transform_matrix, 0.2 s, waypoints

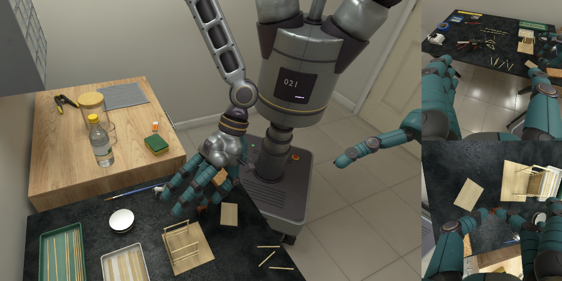R 715 -156 64, 40 -7 -91, 71 -60 36, 19, tips 0 -25 231, 37 145 221, 0 22 234, -37 145 221. L 683 273 287, 71 -41 -57, -49 -87 0, 202, tips 0 120 232, 37 -117 234, 0 -117 234, -37 -117 234. Camera 1200 -12 753, -71 -23 -66, -35 93 6
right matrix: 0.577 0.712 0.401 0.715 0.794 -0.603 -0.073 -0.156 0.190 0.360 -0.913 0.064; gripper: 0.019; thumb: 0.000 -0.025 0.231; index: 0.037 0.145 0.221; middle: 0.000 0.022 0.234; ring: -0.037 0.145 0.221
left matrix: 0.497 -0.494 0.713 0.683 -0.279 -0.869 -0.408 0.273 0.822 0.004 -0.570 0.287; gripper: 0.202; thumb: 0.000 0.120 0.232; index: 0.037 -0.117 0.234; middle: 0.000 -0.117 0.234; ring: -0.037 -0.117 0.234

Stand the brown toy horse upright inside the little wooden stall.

right matrix: 0.576 0.712 0.400 0.715 0.795 -0.602 -0.073 -0.156 0.189 0.360 -0.913 0.069; gripper: 0.004; thumb: 0.000 -0.022 0.231; index: 0.037 0.144 0.222; middle: 0.000 0.017 0.233; ring: -0.037 0.144 0.222
left matrix: 0.497 -0.494 0.713 0.683 -0.280 -0.869 -0.408 0.273 0.822 0.003 -0.570 0.287
